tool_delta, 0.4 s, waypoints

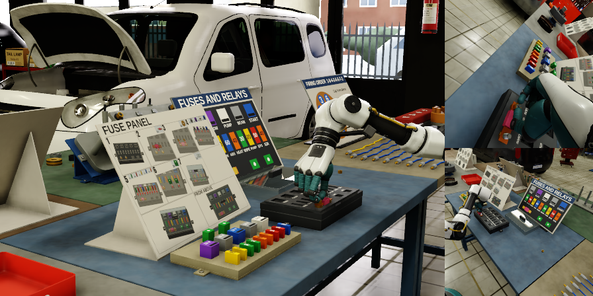R 229 400 1395, -1 100 0, -54 -1 -84, 2, tips 17 34 106, 18 59 108, 7 43 74, -10 40 66, -21 39 59. Base. Camera 457, 0 19 98, 100 -1 0

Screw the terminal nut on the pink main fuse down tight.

R500498501500501538499t502517490i504482488m500500497r500500497l500500497 B500500500
